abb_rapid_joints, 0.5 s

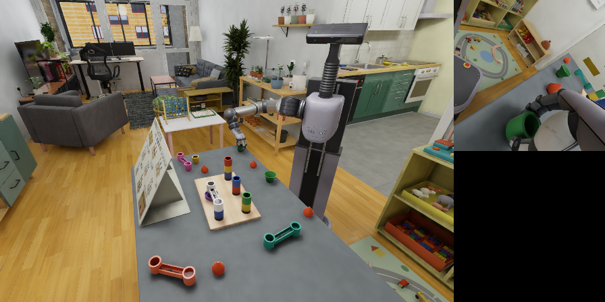R joints 110 139 71 121 -70 -87 -79, 183 -393 32, 0 0 -100, 44 90 0, 27, tips 13 19 104, 20 59 105, 5 60 105, -8 34 53. Torso joints 723. Base. Camera 1173 123 636, -74 -46 -49, -52 85 0
MoveAbsJ [110.3,138.6,71.2,120.6,-70.0,-87.1,-79.3], vmax, fine, tool0;
g_MoveTo 27.5;
Set_thumb [12.5,19.3,103.9];
Set_index [19.7,58.8,105.1];
Set_middle [5.5,59.9,104.5];
Set_ring [-8.2,33.9,53.5];
Set_torso [723.3];
Set_base [0.0,0.0,0.0];

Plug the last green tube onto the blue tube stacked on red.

MoveAbsJ [111.5,124.2,73.0,129.2,-68.9,-77.4,-55.8], vmax, fine, tool0;
g_MoveTo 12.5;
Set_thumb [14.5,35.6,100.0];
Set_index [18.6,49.8,103.1];
Set_middle [5.4,51.9,102.5];
Set_ring [-8.2,33.9,49.5];
